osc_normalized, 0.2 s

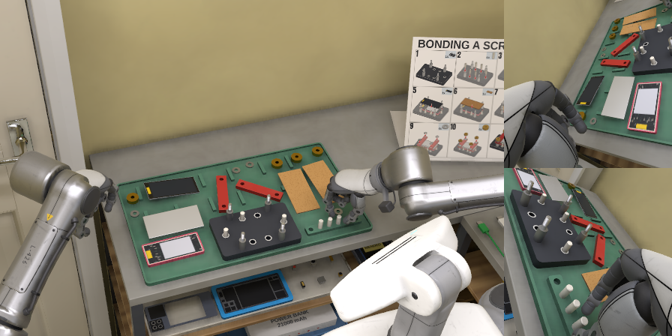R 571 -181 888, 4 3 -100, 76 65 5, 8, tips 16 33 134, 17 68 136, 7 47 80, -11 43 71. L 605 336 999, 0 0 -100, -71 71 0, 35, tips 14 -15 126, 16 -86 127, 7 -47 80, -11 -44 71. Base. Camera -352 408 2049, 67 -27 -69, -33 -94 5

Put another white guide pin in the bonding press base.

[0.000, 0.001, -0.010, 0.000, 0.000, 0.000, 0.92, -0.004, 0.008, 0.000, 0.000, -0.016, 0.001, 0.000, 0.000, 0.000, 0.000, 0.000, 0.000, 0.000, 0.000, 0.000, 0.000, 0.000, 0.000, 0.32, 0.000, 0.000, 0.000, 0.000, 0.000, 0.000, 0.000, 0.000, 0.000, 0.000, 0.000, 0.000, 0.000, 0.000, 0.000]
